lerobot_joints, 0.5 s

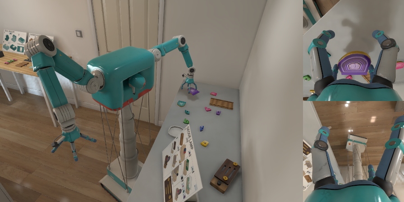R joints 9 147 -51 130 -45 38 18, 201 -527 329, 0 2 -100, -86 50 1, 126, tips 0 -73 123, 96 0 109, 0 72 123, -95 0 110. L joints 25 101 -94 85 -51 26 87, 154 694 81, 0 0 -100, -54 84 0, 119, tips 0 62 123, 61 0 123, 0 -71 120, -72 0 120. Torso joints 649. Base. Camera 883 -805 1058, -51 64 -57, 78 63 2
{"right_j1.pos": 8.6, "right_j2.pos": 146.6, "right_j3.pos": -50.7, "right_j4.pos": 130.0, "right_j5.pos": -45.5, "right_j6.pos": 38.3, "right_j7.pos": 18.2, "right_grip.pos": 100, "right_thumb_x.pos": 0.0, "right_thumb_y.pos": -73.1, "right_thumb_z.pos": 122.8, "right_index_x.pos": 96.0, "right_index_y.pos": 0.0, "right_index_z.pos": 108.7, "right_middle_x.pos": 0.0, "right_middle_y.pos": 72.4, "right_middle_z.pos": 123.2, "right_ring_x.pos": -94.8, "right_ring_y.pos": 0.0, "right_ring_z.pos": 109.8, "left_j1.pos": 24.9, "left_j2.pos": 101.3, "left_j3.pos": -94.2, "left_j4.pos": 85.3, "left_j5.pos": -50.6, "left_j6.pos": 25.8, "left_j7.pos": 87.3, "left_grip.pos": 94, "left_thumb_x.pos": 0.0, "left_thumb_y.pos": 61.5, "left_thumb_z.pos": 123.1, "left_index_x.pos": 61.3, "left_index_y.pos": 0.0, "left_index_z.pos": 122.9, "left_middle_x.pos": 0.0, "left_middle_y.pos": -70.9, "left_middle_z.pos": 120.0, "left_ring_x.pos": -71.6, "left_ring_y.pos": 0.0, "left_ring_z.pos": 119.7, "t1.pos": 649.3, "forward.pos": 0.0, "left.pos": 0.0, "turn_left.pos": 0.0}

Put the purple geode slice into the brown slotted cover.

{"right_j1.pos": 8.6, "right_j2.pos": 146.6, "right_j3.pos": -50.7, "right_j4.pos": 130.0, "right_j5.pos": -45.5, "right_j6.pos": 38.4, "right_j7.pos": 18.2, "right_grip.pos": 100, "right_thumb_x.pos": 0.0, "right_thumb_y.pos": -73.1, "right_thumb_z.pos": 122.8, "right_index_x.pos": 96.6, "right_index_y.pos": 0.0, "right_index_z.pos": 108.9, "right_middle_x.pos": 0.0, "right_middle_y.pos": 73.2, "right_middle_z.pos": 123.0, "right_ring_x.pos": -96.9, "right_ring_y.pos": 0.0, "right_ring_z.pos": 107.8, "left_j1.pos": 24.9, "left_j2.pos": 101.7, "left_j3.pos": -94.0, "left_j4.pos": 85.5, "left_j5.pos": -50.2, "left_j6.pos": 26.3, "left_j7.pos": 86.9, "left_grip.pos": 83, "left_thumb_x.pos": 0.0, "left_thumb_y.pos": 60.9, "left_thumb_z.pos": 123.3, "left_index_x.pos": 62.0, "left_index_y.pos": 0.0, "left_index_z.pos": 123.1, "left_middle_x.pos": 0.0, "left_middle_y.pos": -23.4, "left_middle_z.pos": 121.7, "left_ring_x.pos": -23.3, "left_ring_y.pos": 0.0, "left_ring_z.pos": 121.8, "t1.pos": 649.3, "forward.pos": -0.1, "left.pos": 0.0, "turn_left.pos": 0.0}
